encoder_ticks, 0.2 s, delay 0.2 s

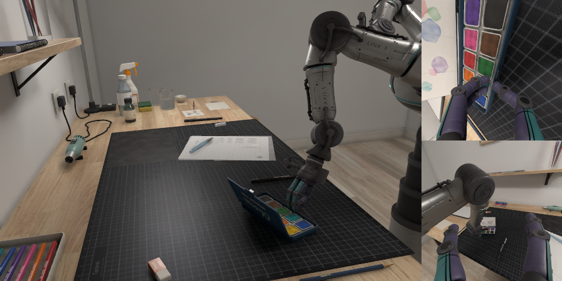R joints 138 30 67 140 -5 29 44, 237 85 1082, 32 94 -12, 95 -32 0, 83, tips 0 -50 96, 8 49 97, -8 49 97. L joints 116 7 -30 127 6 28 49, 237 400 768, 18 52 -83, -27 -79 -55, 4, tips 0 6 95, 8 -8 96, -8 -9 97. Torso joints 248. Camera 23 1025 1161, 53 -77 -34, -83 -56 -4
3618,2388,2816,3639,1986,2375,2550,83,0,-50,96,8,49,97,-8,49,97,3373,2128,1702,3488,2117,2369,2609,4,0,6,95,8,-8,96,-8,-9,97,248

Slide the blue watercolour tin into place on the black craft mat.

3618,2388,2816,3639,1986,2375,2550,83,0,-50,96,8,49,97,-8,49,97,3528,2087,1654,3568,2082,2298,2582,26,0,19,96,8,-21,97,-8,-20,97,248
